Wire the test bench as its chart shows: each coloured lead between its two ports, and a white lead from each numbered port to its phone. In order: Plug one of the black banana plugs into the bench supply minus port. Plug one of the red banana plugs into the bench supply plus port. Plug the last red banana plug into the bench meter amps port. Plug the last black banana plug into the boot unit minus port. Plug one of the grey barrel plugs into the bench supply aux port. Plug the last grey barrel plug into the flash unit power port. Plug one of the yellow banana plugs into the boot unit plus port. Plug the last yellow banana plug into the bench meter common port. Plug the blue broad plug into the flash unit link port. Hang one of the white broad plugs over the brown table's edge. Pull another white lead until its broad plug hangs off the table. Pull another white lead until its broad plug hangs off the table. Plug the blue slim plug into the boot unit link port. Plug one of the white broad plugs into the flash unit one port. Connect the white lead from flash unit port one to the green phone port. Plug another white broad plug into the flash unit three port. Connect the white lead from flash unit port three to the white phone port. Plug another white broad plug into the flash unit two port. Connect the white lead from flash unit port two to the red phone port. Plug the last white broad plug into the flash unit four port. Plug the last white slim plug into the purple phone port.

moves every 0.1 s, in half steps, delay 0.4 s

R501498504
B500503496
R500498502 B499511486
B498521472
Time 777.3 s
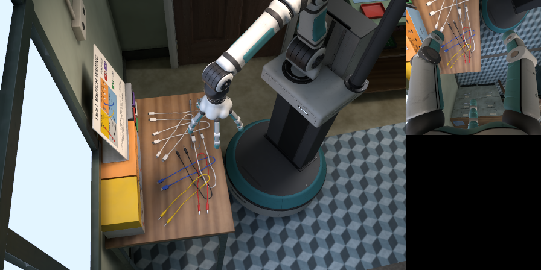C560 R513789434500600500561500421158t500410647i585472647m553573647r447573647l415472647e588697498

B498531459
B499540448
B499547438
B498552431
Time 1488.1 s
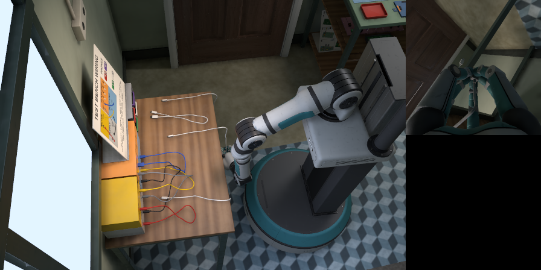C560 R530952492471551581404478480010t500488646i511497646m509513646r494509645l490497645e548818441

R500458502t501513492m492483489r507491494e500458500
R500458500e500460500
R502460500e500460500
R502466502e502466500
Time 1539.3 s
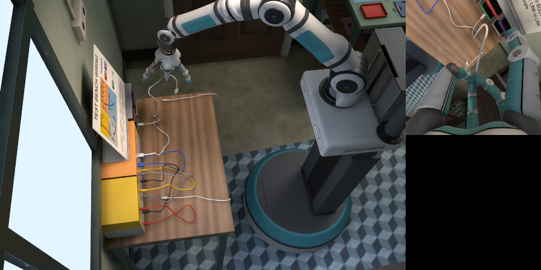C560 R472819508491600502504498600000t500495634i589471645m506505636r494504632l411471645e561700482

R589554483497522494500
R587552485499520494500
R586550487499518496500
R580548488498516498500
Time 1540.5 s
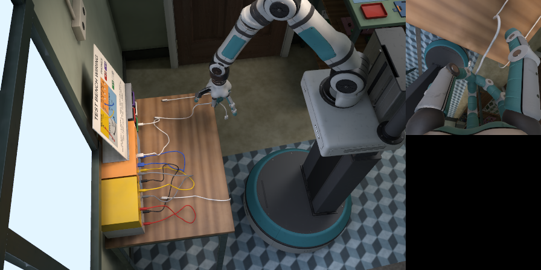C560 R520855500500600500541500591000t500496634i589471645m506505636r494504632l411471645e561701485

R486564498
R486556498
R486548498
R490536499
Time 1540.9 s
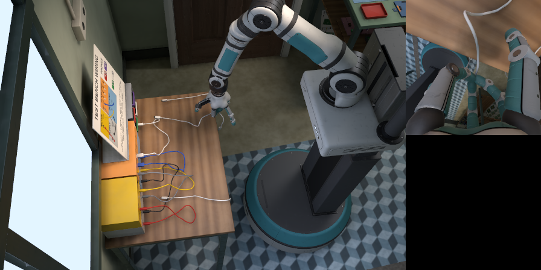C560 R519876500500600500541500591000t500496634i589471645m506505636r494504632l411471645e550719489

R496522498
R500510498
hold
R502502500
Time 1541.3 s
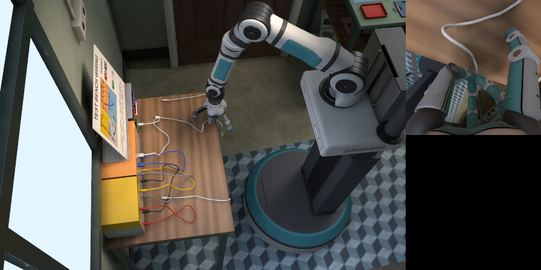C560 R516887500500600500541500591000t500496634i589471645m506505636r494504632l411471645e546728489

hold
hold
hold
hold
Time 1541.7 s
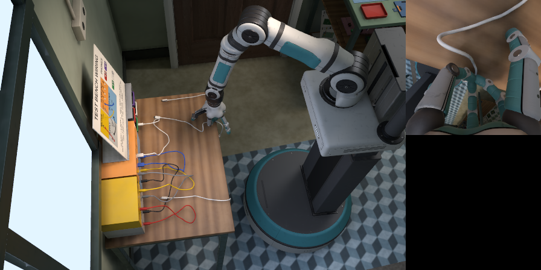C560 R515890499499600500541500591000t500496634i589472645m506505636r494504632l411471645e545730489

hold
hold
hold
hold
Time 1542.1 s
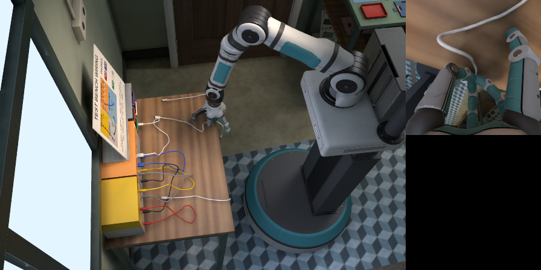C560 R515890499498600500541500591000t500496634i589471645m506505636r494504632l411471645e545730489

hold
hold
hold
R502498500500500500500
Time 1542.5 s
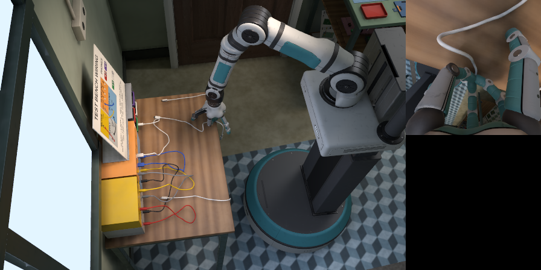C560 R515890499498600500541500591000t500496634i589471645m506505636r494504632l411471645e545730489

hold
hold
hold
R502498500500500500500
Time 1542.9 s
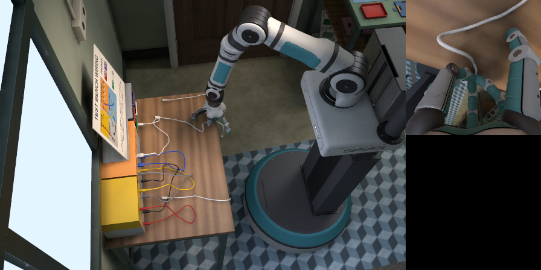C560 R515890499498600501541500591000t500496634i589471645m506505636r494504632l411471645e545730489

hold
hold
R502498500500500500500
Ri501500500m489488487l499500500
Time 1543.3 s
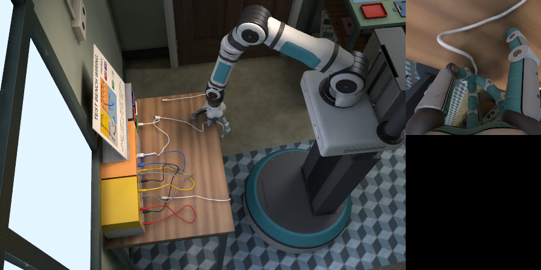C560 R515890499498600501541500591000t500496634i589471645m506505636r494504632l411471645e545730489

Rt500504493i504498498m494495492r504499495l492498496
R500500500t500490497i513495492m504508498r497509500l485495491
Rt500481500i517494489m508514498r493515502l478493485
Rt500482501m509515501r492515503
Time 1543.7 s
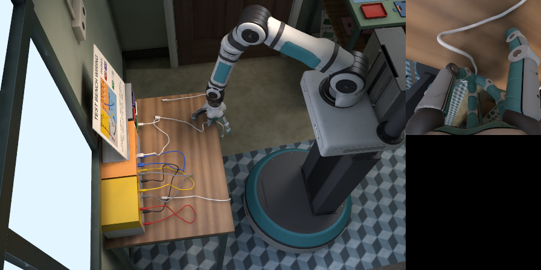C560 R515890499498600501541500591000t500496634i589471645m506505636r494504632l411471645e545730489

Rt500485502i510497493m506510500l489497491
Rt500495500i507498494m503505499r497504500
Rt500499500i506498495
Rl498499498
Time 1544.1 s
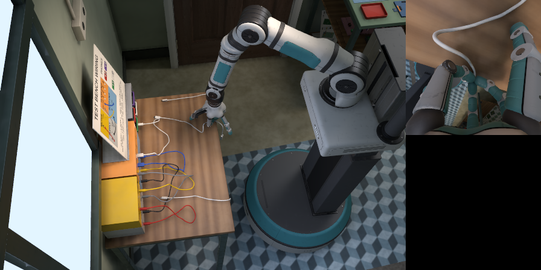C560 R515890499498600501541500591010t500488631i599467639m508510633r492510631l398467638e545730489

Rl497499497
hold
Rl499499498
Rl498499498
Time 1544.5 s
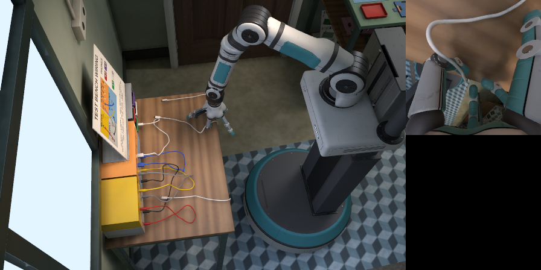C560 R515890499498600501541500591033t500475633i611464630m514520633r486520633l389464631e545730489

hold
Rl498500498
Rl499500499
R502498500
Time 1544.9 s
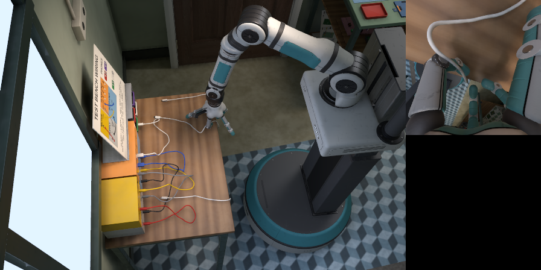C560 R515890499498600501541500591033t500475633i613463629m514520633r486520633l388464630e545730489

R502492500500500498500t500497500m502503500r498503500
R502480500499500496500
R500460500
R502438500t500498500m501501500
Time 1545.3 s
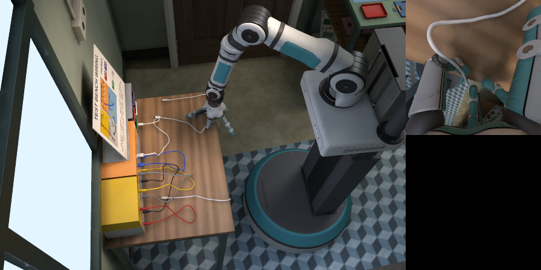C560 R515890499498600501541500591033t500475633i613463629m514520633r486520633l388464630e545730489

R506422501t500499500
R512420501
R532430502
R554444505
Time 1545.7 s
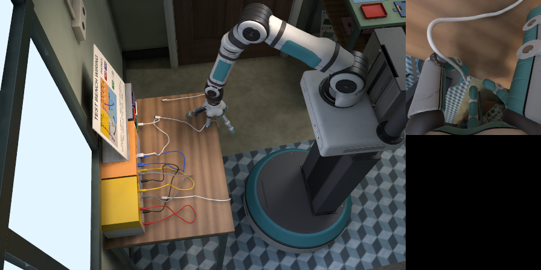C560 R515884500500600500541500591039t500473633i613463629m516522633r484522633l387463629e548723489

R556460507
R542476505
R524488503
R510496501
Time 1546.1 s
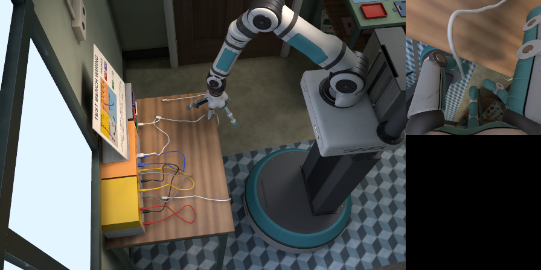C560 R520868500499600500541500591040t500472633i613463629m516523633r484522633l387463629e556709488

hold
hold
hold
hold
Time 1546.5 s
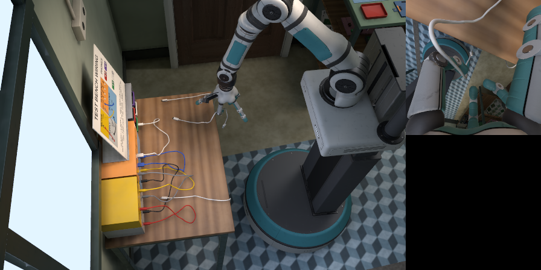C560 R527864501499600500541500591040t500472633i613463629m516523633r484522633l387463629e559705489

hold
Rt500492507i496502504m505507507r495507507l504501504
Rt500475514i487504510m517523515r483523515l513504510
Rt500455515i478507515m529539515r471539515l522507515
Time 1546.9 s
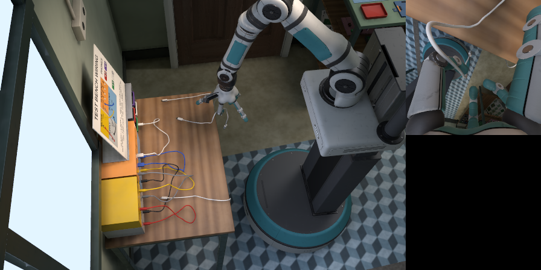C560 R527864501500600500541500591040t500472633i613463629m516523633r484522633l387463629e559705489

Rt500452508i477508514m528539508r471539508l523508514
Rt500465501m522531500r478531500l516505509
Rt500479497i491503504
hold
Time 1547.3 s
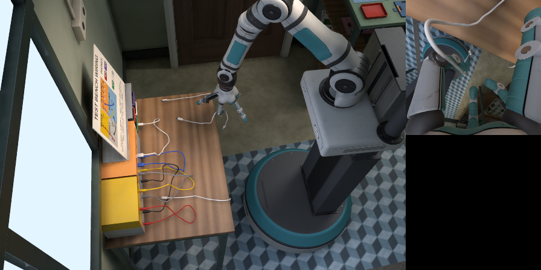C560 R527864501500600500541500591057t500463640i609465632m521529640r479529640l391465633e559705489

hold
hold
hold
hold
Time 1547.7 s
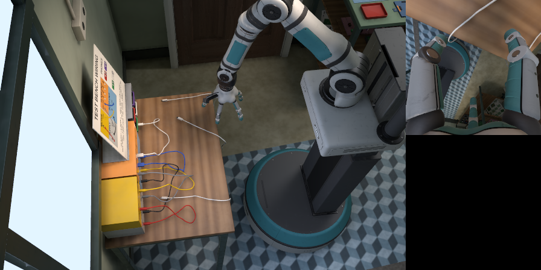C560 R527864501500600500541500591157t500414648i587472646m551571648r449570648l413472646e559705489

hold
hold
hold
hold
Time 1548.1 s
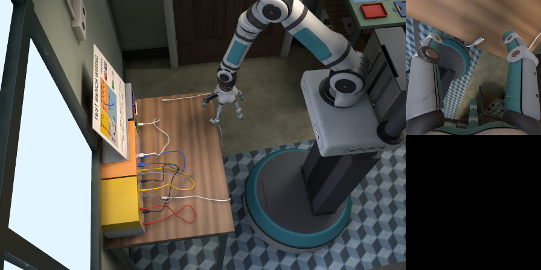C560 R527864501500600500541500591158t500410646i585472646m553573647r448572647l414472647e559705489

hold
hold
hold
hold
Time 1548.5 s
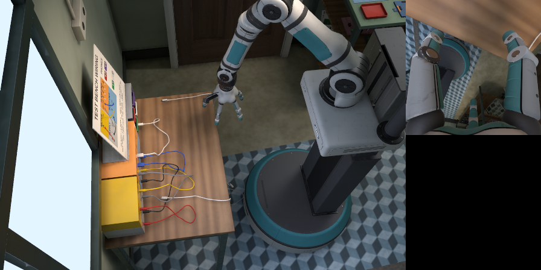C560 R527864501500600500541500591158t500410646i585472646m553573647r448572647l414472647e559705489

hold
hold
hold
R498486504505502509500
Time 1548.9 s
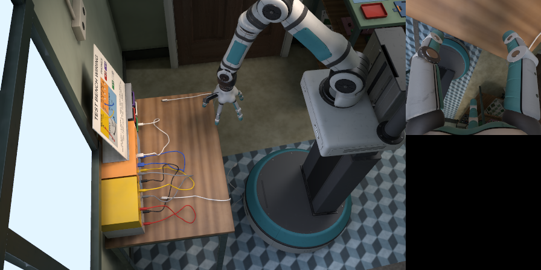C560 R527864501500600500541500591158t500410646i585472646m553573647r448572647l414472647e559705489

R493472509510502519500
R488454515512504532500
R483442520515508542500
R483440524513510544500
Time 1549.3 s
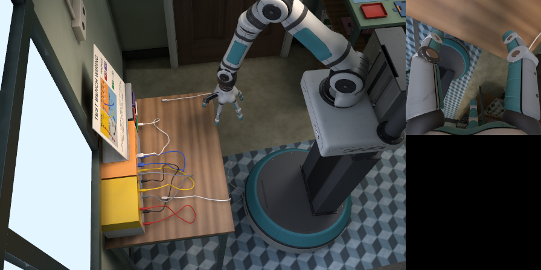C560 R527864501499600500541500591158t500410646i585472646m553573647r448572647l414472647e560704488

R485450522505510539500
R486458518498510536500
R486460516490510535500
R486458516481512536500
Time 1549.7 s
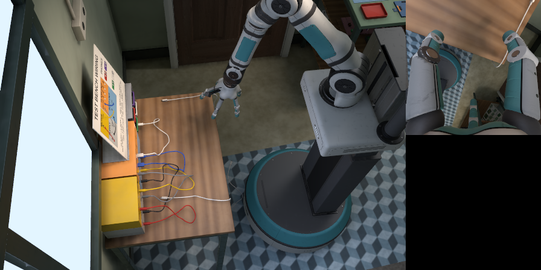C560 R523855504478597509544502590158t500410646i585472646m553573647r448573647l414472647e566697487

R488456519473512537500
R483444526464514546500
R478434530457514553500
R483444522462510544500
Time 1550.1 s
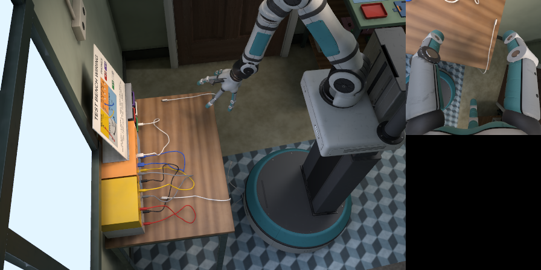C560 R518843509450586510549519585158t500410646i585472646m553573647r448573647l414472647e575691491

R488464515474504527500
R493482507488500515500
hold
hold
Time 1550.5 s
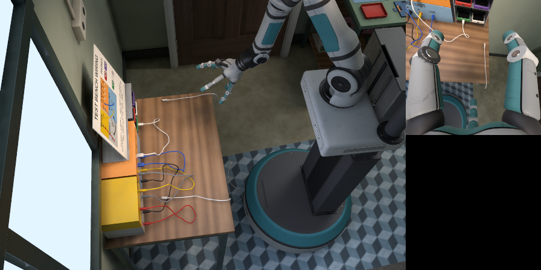C560 R514832513427568497546552572158t500410646i585472646m553573647r448573647l414472647e580691499

hold
hold
hold
R500500500
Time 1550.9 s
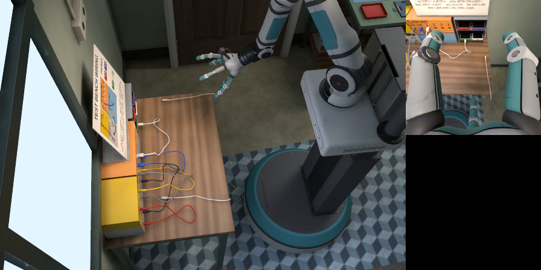C560 R512827515419557491539566564158t500410646i585472646m553573647r448573647l414472647e582693503

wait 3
B498500500
B489500500
B476500500
B463500500
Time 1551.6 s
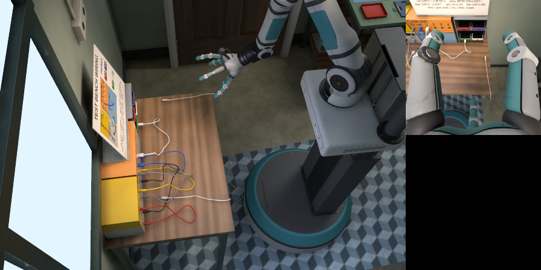C560 R512827515419557491539566564158t500410646i585472646m553573647r448573647l414472647e581693503

B453500500
B445500500
B440500500
B437500500
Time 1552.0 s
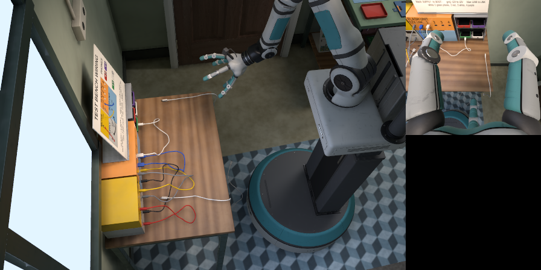C560 R518828515419558491539566564158t500410646i585472646m553573647r448573647l414472647e586693504

B438500500
B442500500
B449500500
B457500500
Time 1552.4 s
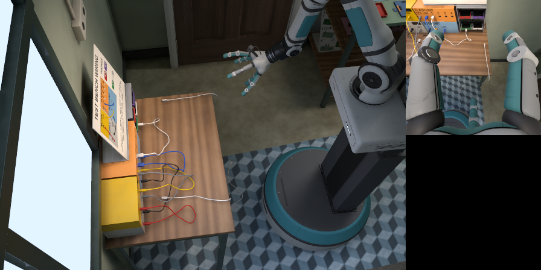C560 R543827518419557491539566564158t500410646i585472646m553573647r448573647l414472647e609693506

B468500500
B481500500
hold
hold
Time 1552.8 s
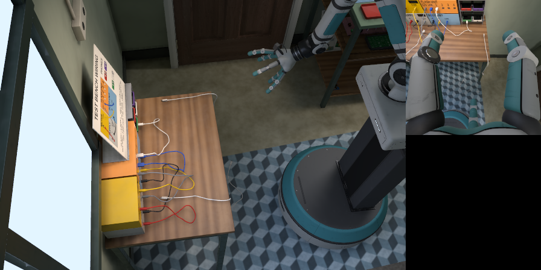C560 R568827520419557491539566564158t500410646i585472646m553573647r448573647l414472647e634693508

hold
hold
hold
hold
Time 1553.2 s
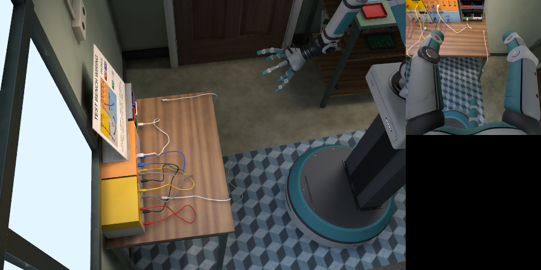C560 R574827521419557491539566564158t500410646i585472646m553573647r448573647l414472647e644693509

hold
hold
hold
R502502500
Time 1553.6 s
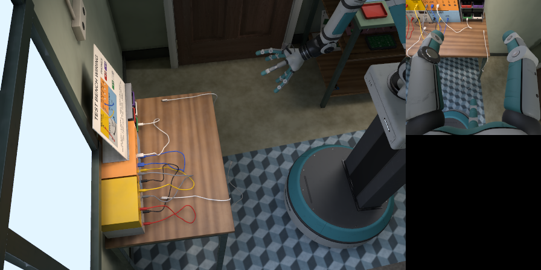C560 R574827521419557491539566564158t500410646i585472646m553573647r448573647l414472647e644693509

R502510500e500512500
R502516498e502520498
R502522498e502524498
R502528500e500530500
R502536500e500538500
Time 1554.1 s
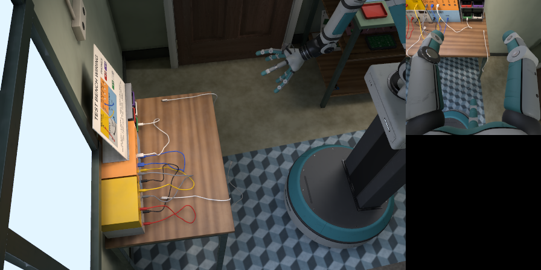C560 R574828521419557491539566564158t500410646i585472646m553573647r448573647l414472647e643693509

R500540498e500542500
R500546498e496546501
R502552500e493550507
R502546500e498546504
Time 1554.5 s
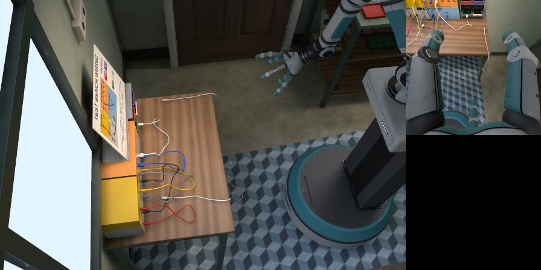C560 R574834521419557491539566564158t500410646i585472646m553573647r448573647l414472647e644698509

R502540500e500542500
R502538498e500540498
R502540498e500540500
R502540498e500540500
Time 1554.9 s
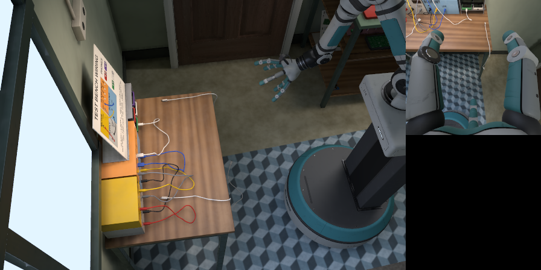C560 R574846521419557491539566564158t500410646i585472646m553573647r448573647l414472647e643711510

R502540500e500542500
R502540500e500542500
R502538500e500540500
R500536500e500538500
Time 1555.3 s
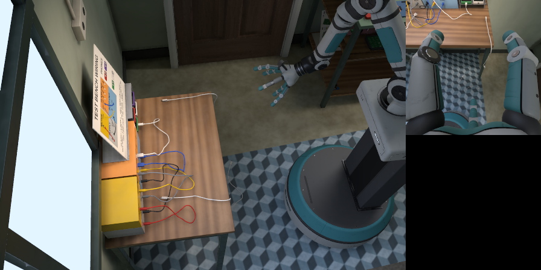C560 R574855521419557491539566564158t500410646i585472646m553573647r448573647l414472647e643720510

R500536500e500538500
R502538498e500538500
R502538498e500538500
R502536500e500538500
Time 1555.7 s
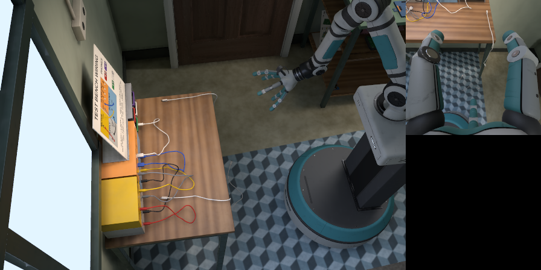C560 R574864521419557491539566564158t500410646i585472646m553573647r448573647l414472647e642729510

R502536500e500538500
R502534500e502536498
R502538498e500540500
R500540498e500540500
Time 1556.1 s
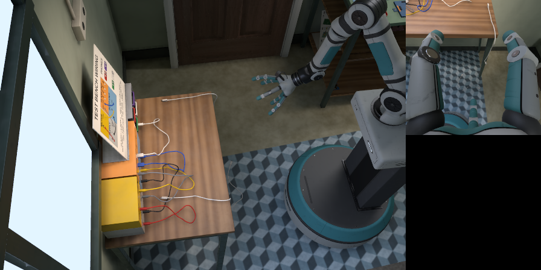C560 R574873521419557491539566564158t500410646i585472646m553573647r448573647l414472647e642738510

R500538498e500540498
R502536500e502538498
R502540500e500542500
R502542500e498544502
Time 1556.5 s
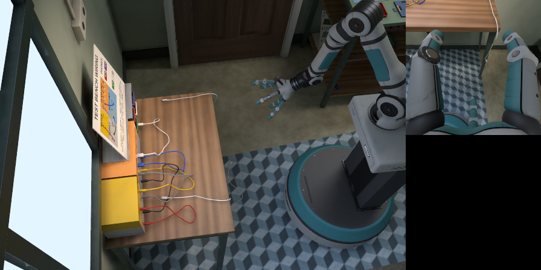C560 R574880521419557491539566564158t500410646i585472646m553573647r448573647l414472647e643744510

R502540500e500540500
R502536500e502538498
R500538498e500540498
R500538498e500540500
